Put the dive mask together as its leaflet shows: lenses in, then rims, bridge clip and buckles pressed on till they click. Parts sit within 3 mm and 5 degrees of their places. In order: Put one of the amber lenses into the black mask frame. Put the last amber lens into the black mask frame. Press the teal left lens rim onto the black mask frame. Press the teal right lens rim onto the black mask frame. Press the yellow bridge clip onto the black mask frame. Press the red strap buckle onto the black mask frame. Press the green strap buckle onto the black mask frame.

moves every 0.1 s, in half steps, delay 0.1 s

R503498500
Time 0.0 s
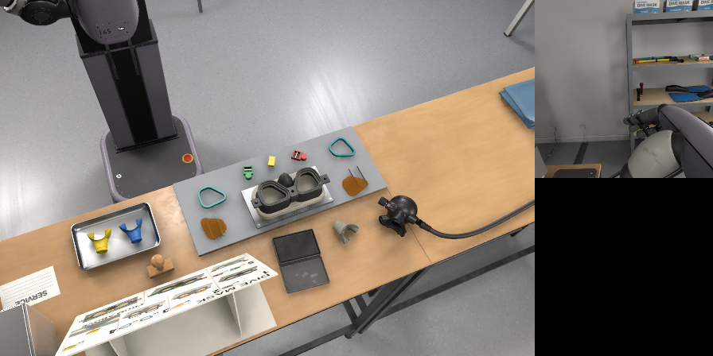C560 R365669409499562421400496499081t513490603i518589604m503589605r489590602e328670477

B500502500
B502509500
B504518500
B506527500
B507535500
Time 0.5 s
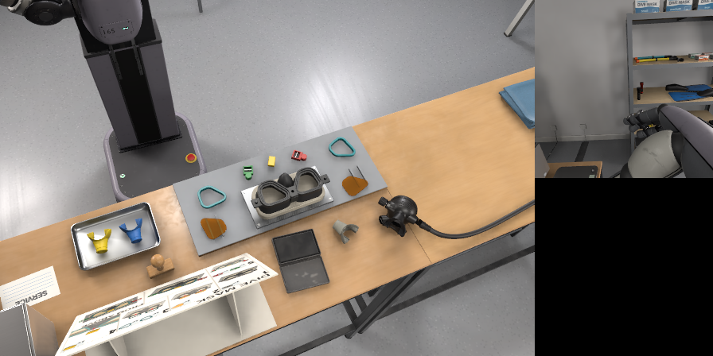C560 R371669409499562421400496499081t513490603i518589604m503589605r489590602e335669478

B509543500
B510550500
B512556500
B513561500
B513565500
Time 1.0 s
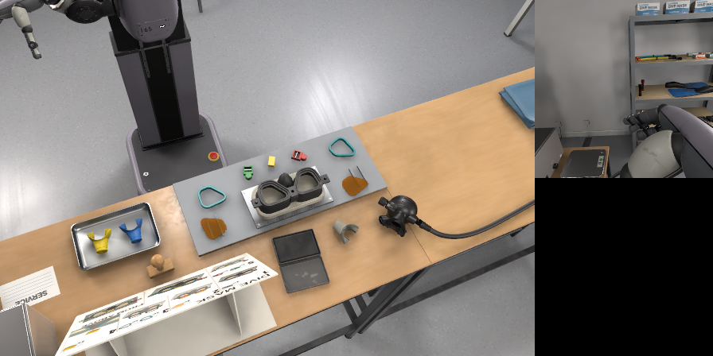C560 R399669413499562421400496499081t513490603i518589604m503589605r489590602e363669481

B513568500
B514570500
B515570500
R503500500 B514568500
B514566500
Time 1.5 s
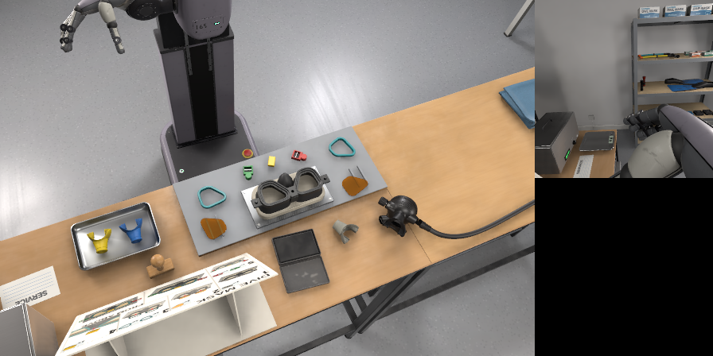C560 R440669418499562421400496499081t513490603i518589604m503589605r489590602e400669486

B513563500
B512559500
B511553500
B510547500
B508540500
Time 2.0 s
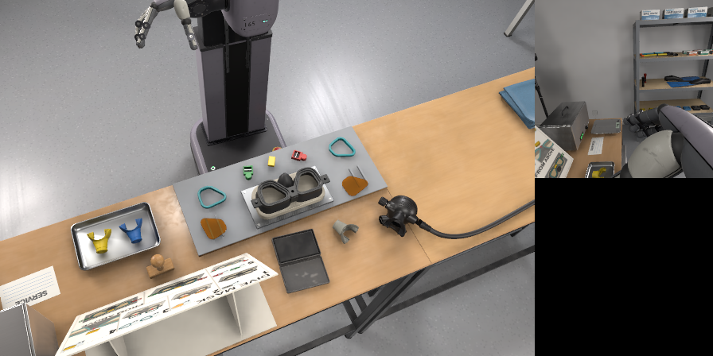C560 R470669422499562421400496499081t513490603i518589604m503589605r489590602e430670490

B506532500
B505523500
B503513500
B501505500
hold
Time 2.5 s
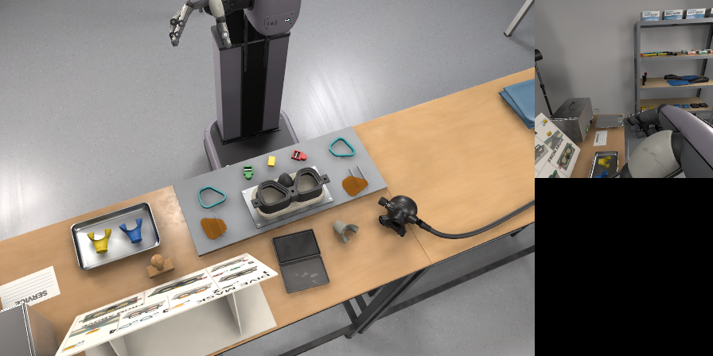C560 R479669423498562421400496499081t513490603i518589604m503589605r489590602e441670492

hold
hold
hold
hold
Ri499500500m500493500r500498500
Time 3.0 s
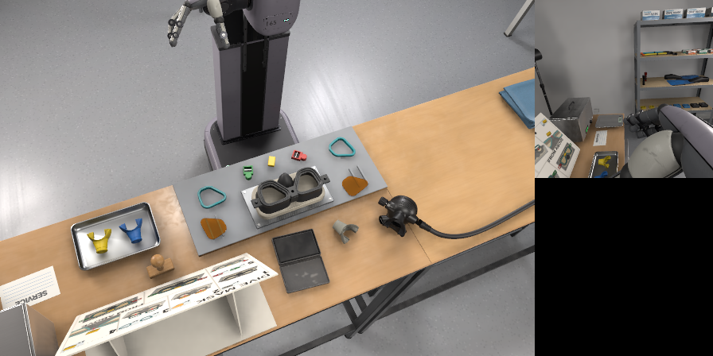C560 R478669423499562421400496499081t513490603i518589604m503589605r489590602e441669492

Ri497500500m500475495r500479500
Ri496500500m501456478r501454487
Ri496500500m502457461r502450465
Rm501475464r502468455
Rr501490469
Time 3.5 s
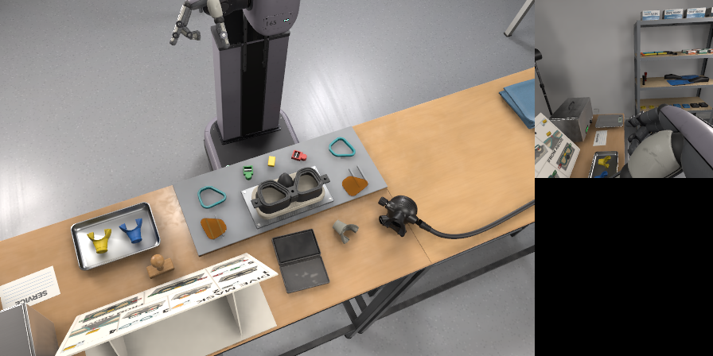C560 R478669423499562421400496499061t513490603i513589604m505538566r491534564e441669492

Rr501499486
Rm500499498r500500496
R502500496t500504501i500493501
R506502478503496500500t500509499i500491499r500500499
R508514454506494501500t500510498i500492498
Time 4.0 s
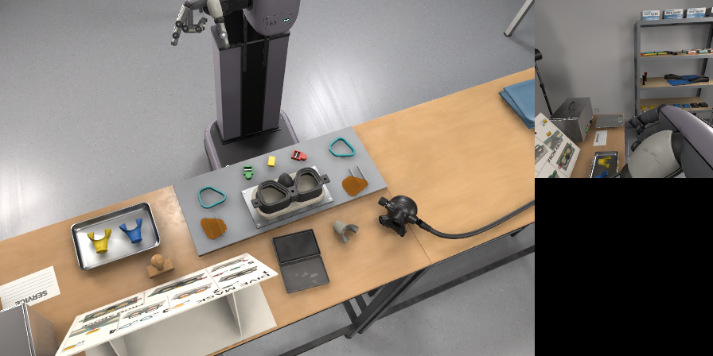C560 R478669423499562421400496498053t513494604i513582605m505537563r492534556e441670492

R511546427510488500500t500506497i500495496
R510580410512484499500t500506499i500496500
R510614406513480500500t501515500i501486499m500500498r500500498
R508636410514480499500t500503499i500498500m501500500r500500499
R507650420516478501500t500508499i500493499m500500498r500500499
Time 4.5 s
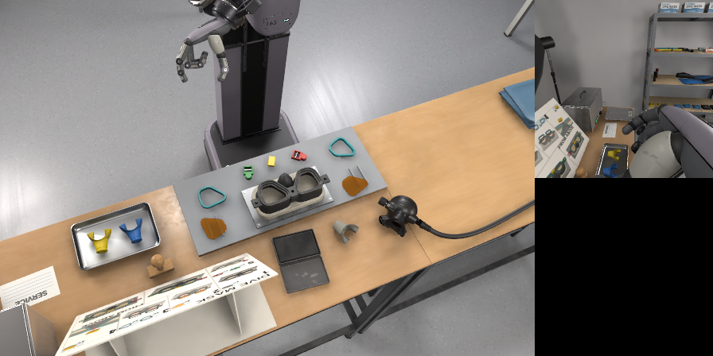C560 R480688405507569428401497487033t513508602i513571602m505536562r492534555e442674484

R509658428516478501500t501512498i501489498m500500497r500500498
R508662437516478501500t501513499i501487498
R507666442516478501500t501507499i501493499m500500497r500500498
R506668448516478501500t499500500i500501500m500500497r500500498
R505670454515478504500t499492495i499507495m500500504r500500503
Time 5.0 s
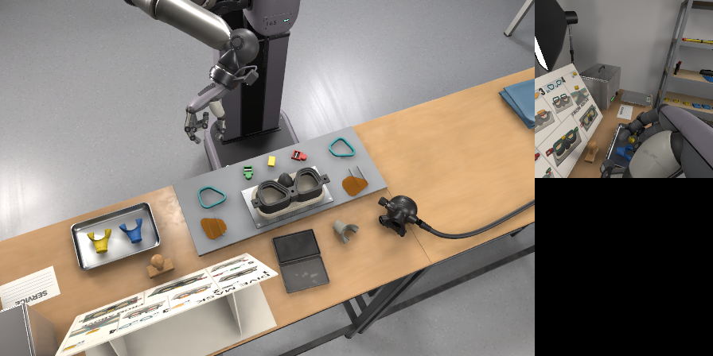C560 R481717393516575436404498474016t514519600i514560600m505537557r492534552e440684476

R503670458515478504500t499491491i499510491e499556461
R503670460515478504500t499486498i499516501
R504670462515478504500t498488503
R505670464515478504500t498492504
R507666465514478505500t499496502i500501501
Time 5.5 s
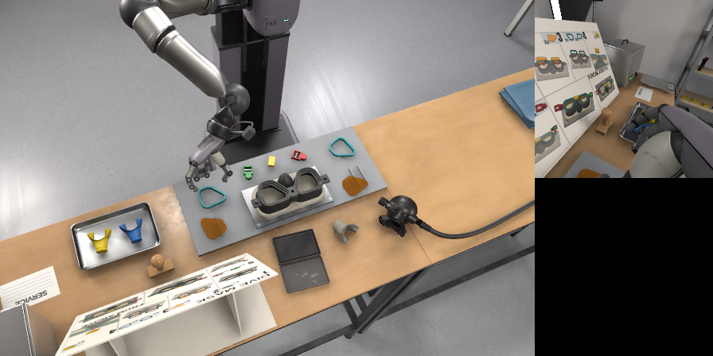C560 R482751385522582447409499460042t511503599i513577600m505537562r492534556e442694467

R507656465514478505500
R508630467511482504500t502499501
R508600471508486504500t501500500
R507560482t501500500
R506530491503494500500
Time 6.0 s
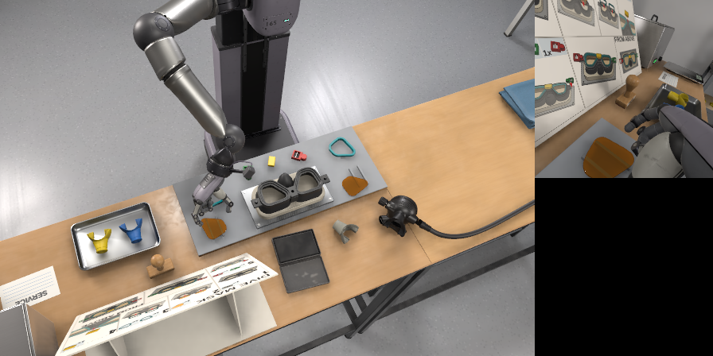C560 R483776379525586456414500450043t513502599i513577600m505537562r492534556e449702460

hold
hold
R501498502
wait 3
R501496502
R502494503
hold
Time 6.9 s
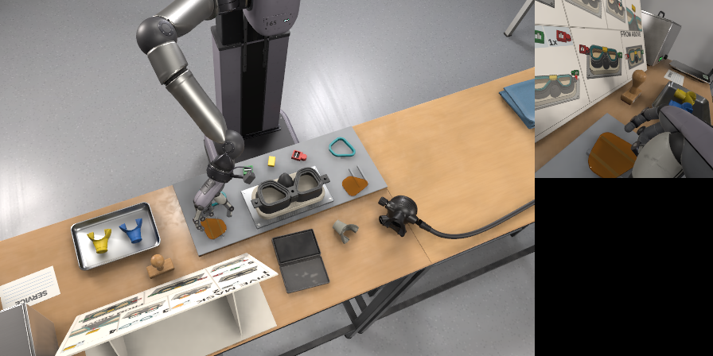C560 R484777379526587457414500448043t513502599i513577600m505537562r492534556e449703459

hold
hold
R501500502
R499508496
R498518491498500501500
R497522490
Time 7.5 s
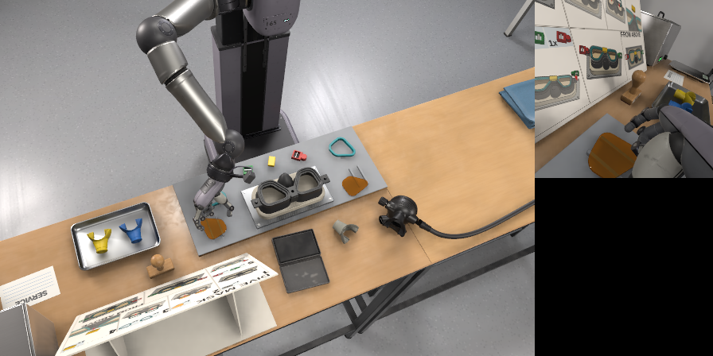C560 R484777378526587457414500448043t513502599i513577600m505537562r492534556e450703459

R498522491
R501516494
R500512497
hold
R501504502t500502497i500496495
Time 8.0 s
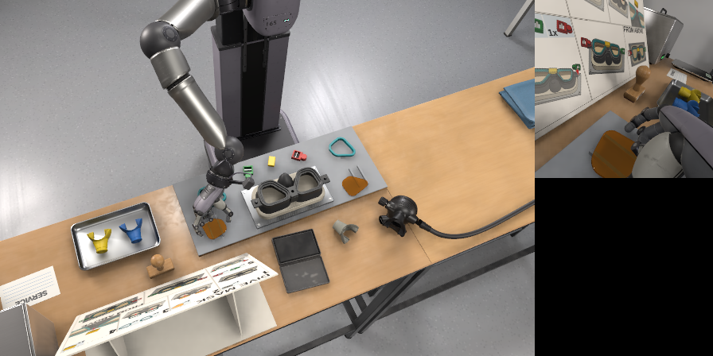C560 R483781376526586457414500448043t513502599i513577600m505537562r492534556e451705458

R503504500t500505494i500495494
R503506498i500496494
R503508498t500504495i500496495
R505508496t500504496i500495497
Rt500505497i500495498
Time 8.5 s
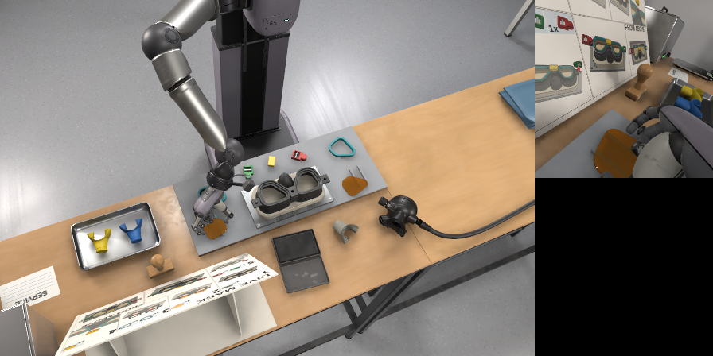C560 R483783376526586457414500448033t513508593i513570592m505537562r492534556e452706457

Rt500501500i500501500
Rt500503501i501497500m500500499r500500499
Rt500503500i501495499m500500497r500500497
hold
Rt499504499m500500497
Rm500500498r500500498
Rt499505499i500494499m500500498
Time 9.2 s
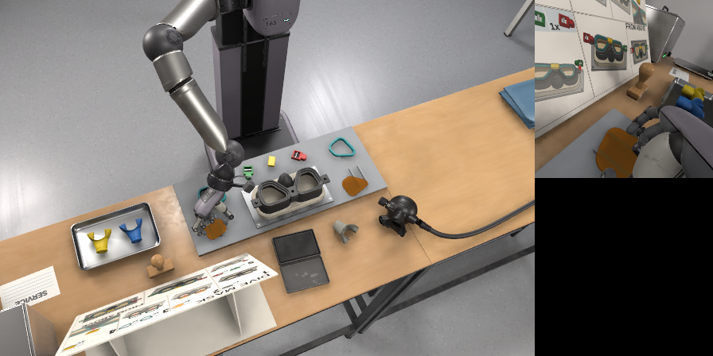C560 R484783376526586457414500448031t513510591i513569591m505537558r492534552e453706457

R501498502
R502486503501498502500t500506499i501493499m500500497r500500498
R504470505500492500500
R517446512497478500500t500507499i501491498r500500498e464482522
R534428522495460496500m500500498r500501498
R561418535490442490500
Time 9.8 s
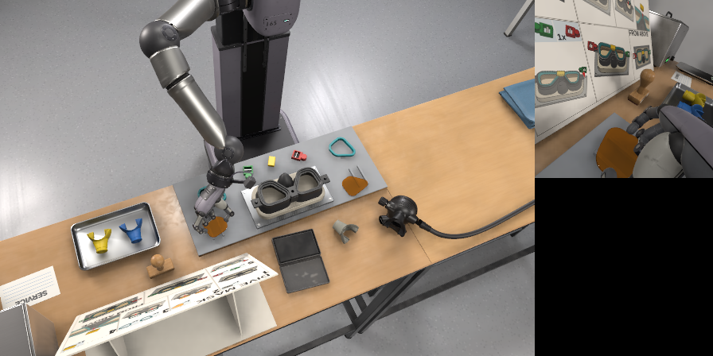C560 R486777377530586459420500441031t513510592i513569591m505537555r492534549e449704459

R586416545486430485500
R608426554485422484500m500501499r500501499
R623436561487416482500
R632450566493414488500
R637462567499412496500
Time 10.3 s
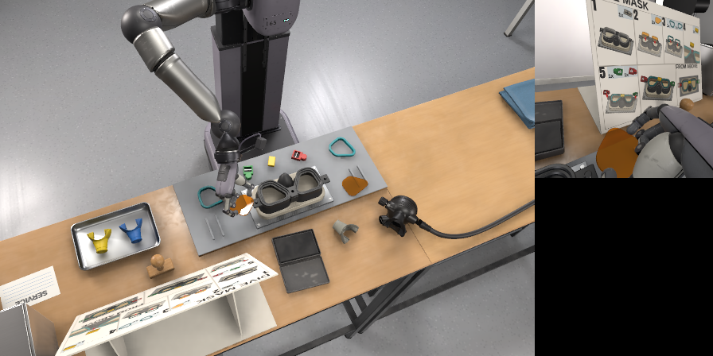C560 R506763387555579475459500409031t513510592i513569591m505538553r492536547e440700466

R643474568502412506500
R643484565502414516500e597422480
R629496559499424518500e616422481
R613506551498434517500e602452479
R597516543497442512500e561500475
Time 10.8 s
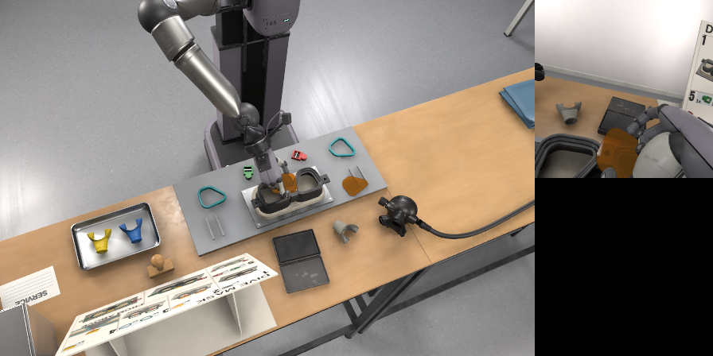C560 R532761401554584507513500401031t513510592i513569591m505538553r492536547e456688463

R579526536497448510500
R559532529498458507500
R536524518
R517512510498486501500
hold
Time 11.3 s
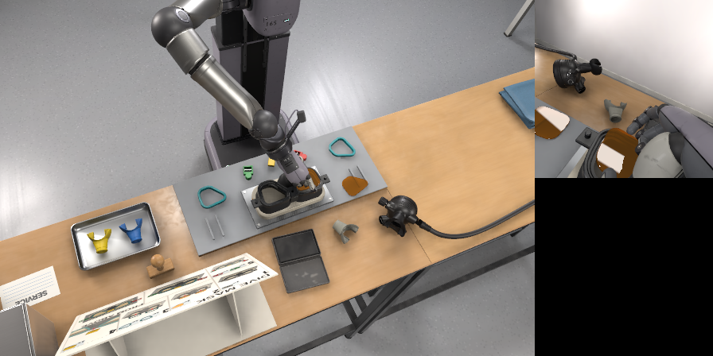C560 R543766406546587519537500407031t513510592i513569591m505538553r492536547e459695458

hold
hold
hold
R500500503500498500500
R500502503499496498500
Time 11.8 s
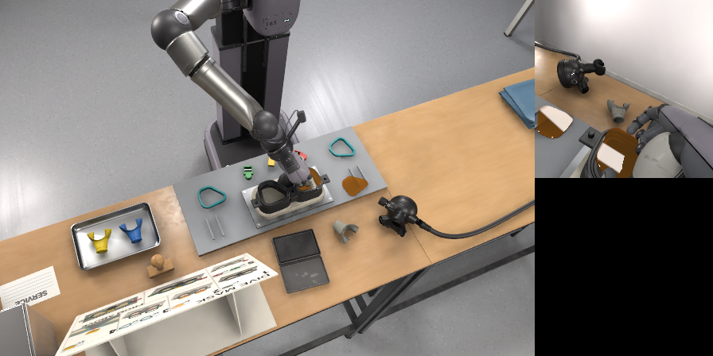C560 R543766406546587519538500408031t513510592i513569591m505538553r492536547e459696458

R498504504
R500506503499496498500
R500506503
R500506503t500505499i501493499
Rt500502500i500498500
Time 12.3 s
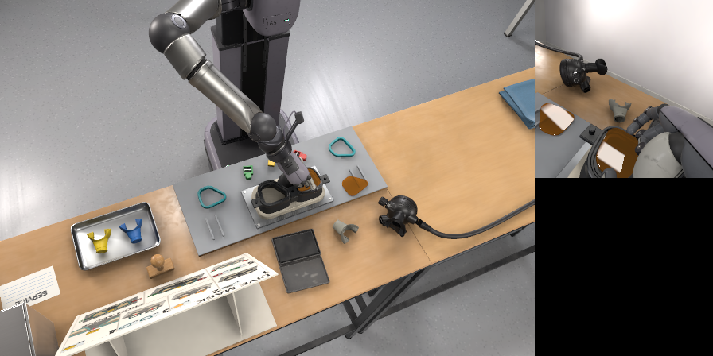C560 R543768406547586520540499409031t513510592i513569591m505538553r492536547e457698457

Rt500499501i500501501
Rt502498502i500502502
Rt501496504i500504504
Rt500497504
Rt498497503
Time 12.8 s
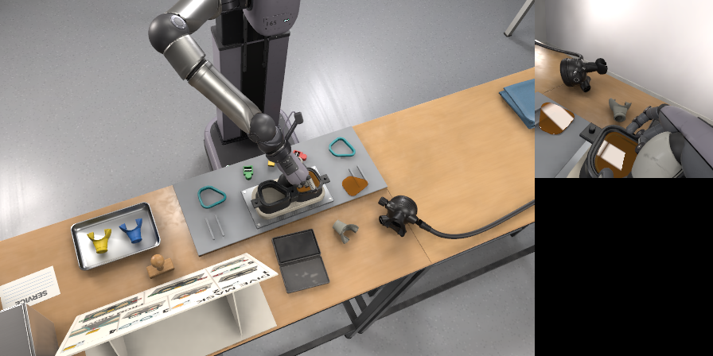C560 R542767406547586520540499409034t515509595i513572595m505538553r492536547e457699457

Rt498496502i500502501
Rt497495502i500502501
R502504503t497494502
R501502502t497493502
R500500503t497493501
R498500504
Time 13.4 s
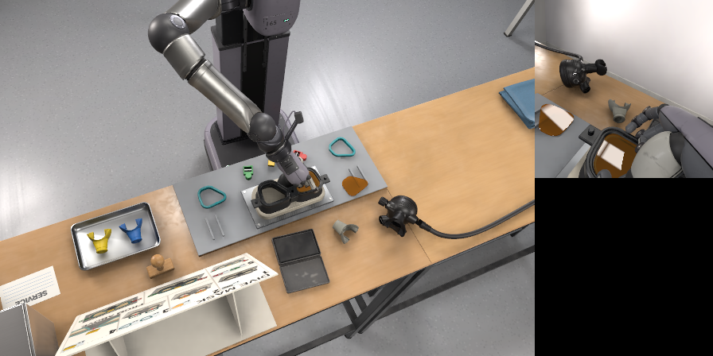C560 R543767406547586520540499408036t514508597i513574596m505538553r492536547e457699458

R498500504t497493500
Rt497492500i500499500
Rt497492499
hold
Rt496493499
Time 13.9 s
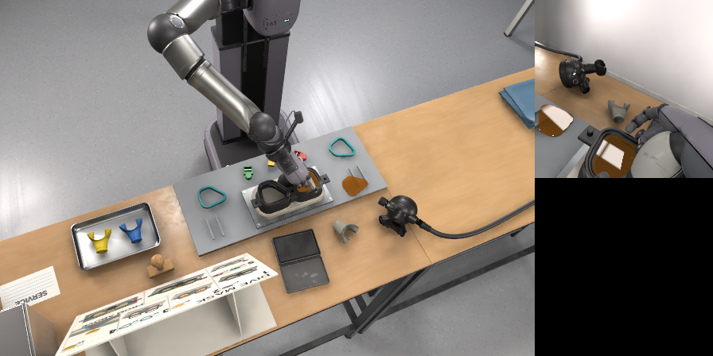C560 R542766406547586520540499408038t514505597i513574596m505538553r492536547e456699458

Rt497497499i500501500
Rt501503499m500499502r500499502
Rt502505499
hold
R504500502
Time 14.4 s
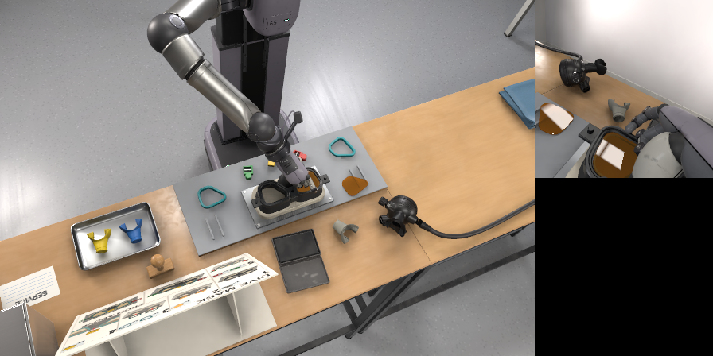C560 R542767406547586520540499409039t512504596i513574596m505537555r492535549e456699458

Rt501502500
hold
Rt501502500i499500501
R503500500
Rt501503500
hold
R503498500
R503488500i500501500
R503470500502500499500
R501450502502500493500t499500500m500500502r500500501
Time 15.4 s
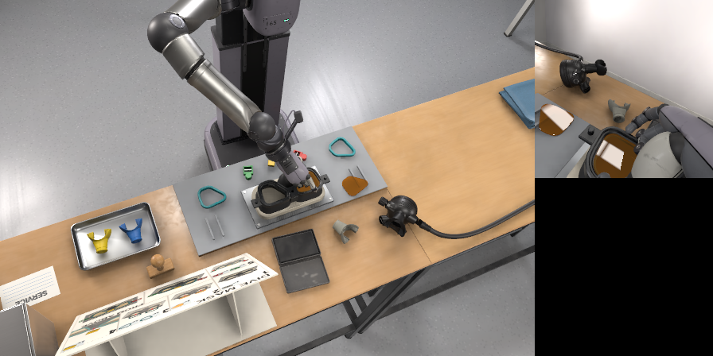C560 R542765406547586520540499409037t514507596i512575597m505537555r492535549e456698458

R500438503t499498500m500500504r500499503
R500438503500500500500m500500505r500499504
R502450503496500505500m500500505r500499504
R502468503r500500503
hold
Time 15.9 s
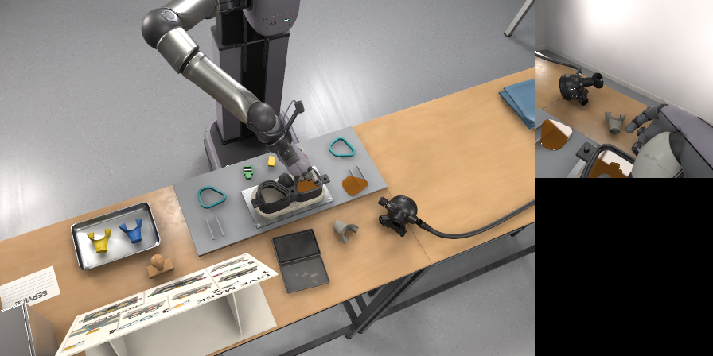C560 R542755406547586519540499409038t513505596i512575597m505536561r492534554e453696460

Rm500500501r500500501
hold
hold
hold
R503494500e502496499
R501482502e502480499
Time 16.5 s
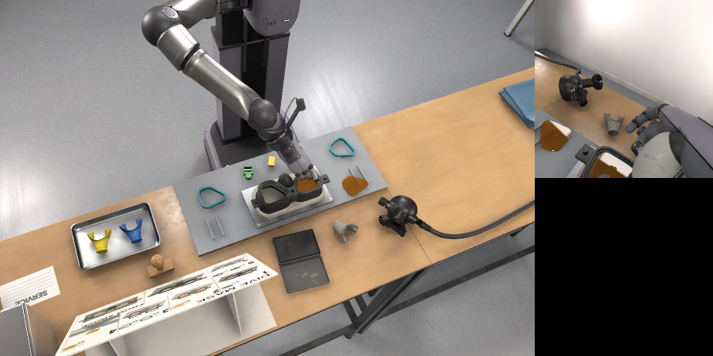C560 R542755406547586519540498408038t513505596i512575597m505536562r492534555e453696460

R501466502e502464499
R501454502e500454500
R502456503e500458500
Re500472500
hold
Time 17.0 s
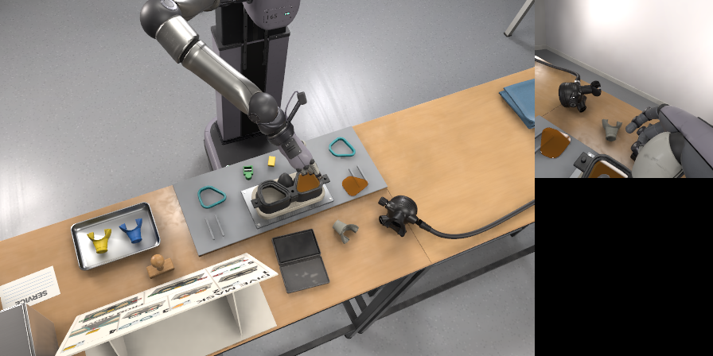C560 R542748406547586519540498408038t513505596i512575597m505536562r492534555e454688460

hold
hold
hold
R518486504500496500500t500497503i501502503
R538480507502492496500
R568498511505486486500
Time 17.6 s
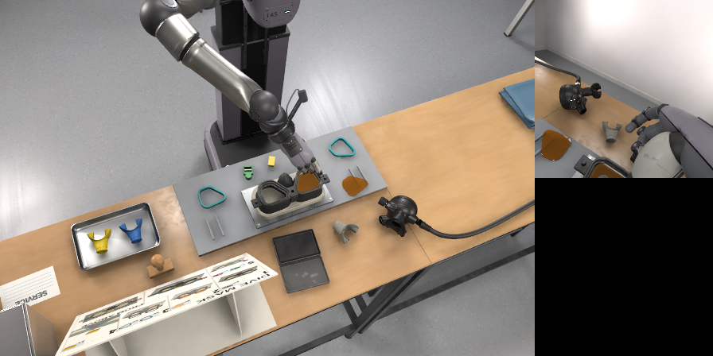C560 R544746406547586520542498409042t513502598i513577599m505536562r492534555e455688459

R595530517509482478500
R608572517505480484500
R609602516499478496500
R599620516486480518500e617534470
R586624518477480532500e637506483
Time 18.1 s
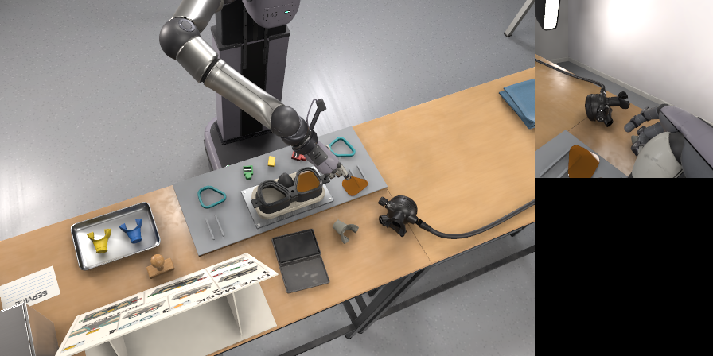C560 R563759409548583528553498415042t513502599i513577600m505536562r492534555e468700452

R569608519472484533500e628490494
R549584516476486525500e603494501
R530552510
R514528505
hold
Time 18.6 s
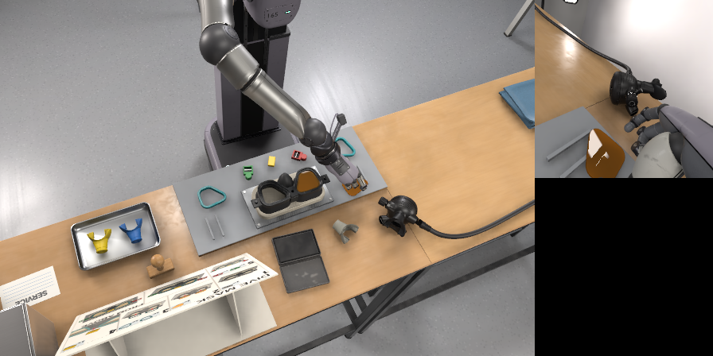C560 R572775411532593520561496421042t513502599i513577600m505536562r492534555e486699451

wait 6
R500498503
hold
hold
R505510504501500502500
R511522502
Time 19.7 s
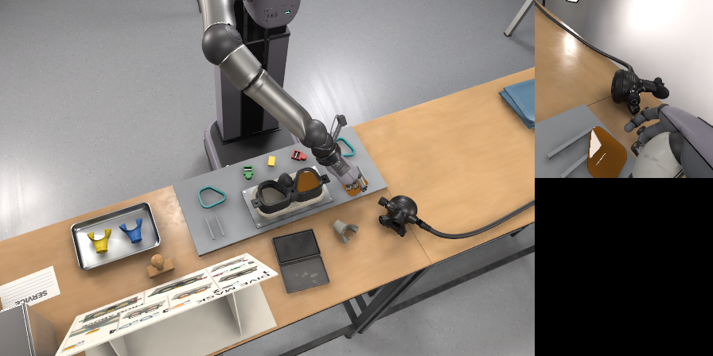C560 R572776411532593520561496421042t513502599i513577600m505536562r492534555e487699451

R514532502501502502500
R514530502
R510526503
R505518504
R502510503500500500500
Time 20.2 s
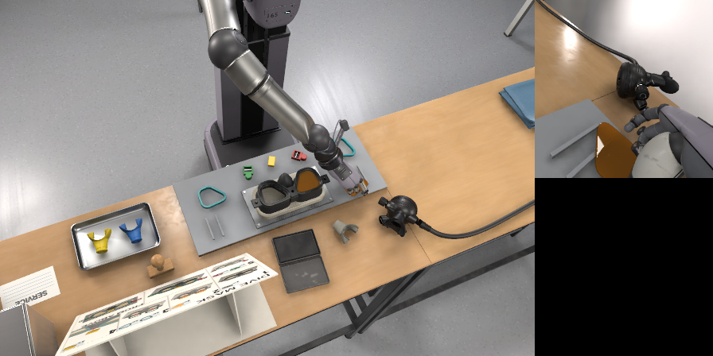C560 R574782411531593520560497420042t513502599i513577600m505536562r492534555e490703451

Rt500502498i500496495
R502504503t500505494i500495494
R502506503i500496494
R505508504t500504495i500496495
R505508504t500504496i500495497
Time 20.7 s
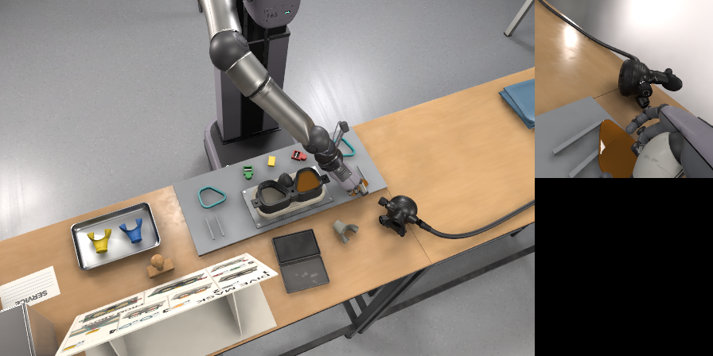C560 R574783411531593520560497420034t513507593i513571593m505536562r492534555e491704451

Rt500506497i500495498
R502504503t500501500i500499500
Rt499503500i500496500m500500499r500500499
Rm500500497r500500498
Rt500504499i501495499r500500497
Rm500500497
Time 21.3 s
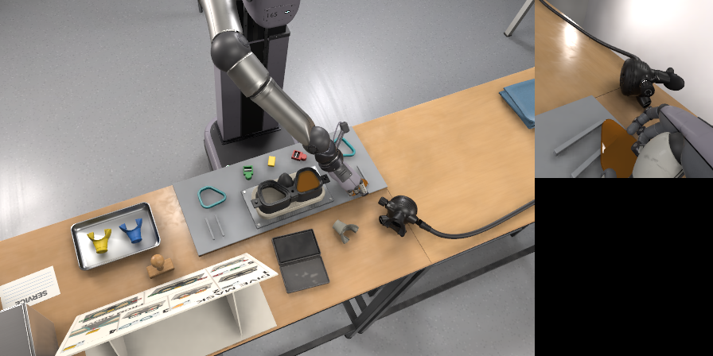C560 R575784411531593520560497420031t513509591i513569591m505537560r492534553e491704451

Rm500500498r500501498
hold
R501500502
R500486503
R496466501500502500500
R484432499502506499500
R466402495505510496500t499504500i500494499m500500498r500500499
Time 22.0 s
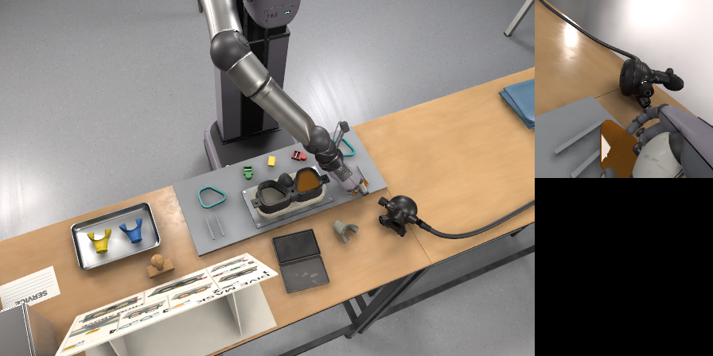C560 R574781411532593520560497420031t514510591i513569591m505537558r492535551e490701451

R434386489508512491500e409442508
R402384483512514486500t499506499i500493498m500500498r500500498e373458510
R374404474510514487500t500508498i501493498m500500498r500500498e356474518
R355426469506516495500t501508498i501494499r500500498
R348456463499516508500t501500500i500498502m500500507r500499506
